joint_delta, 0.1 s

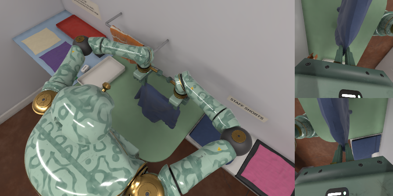R joints 104 30 -101 102 -111 100 -47, 438 -110 334, -2 0 -100, 100 -6 -2, 11. L joints 98 29 -93 99 129 -109 11, 451 111 337, -1 1 -100, -100 5 1, 9. Torso joints 443. Base. Camera 18 -254 1129, 40 32 -86, 62 -79 -1

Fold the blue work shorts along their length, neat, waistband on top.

R500502500501500500500495 L501499500500501500501495 B500499497
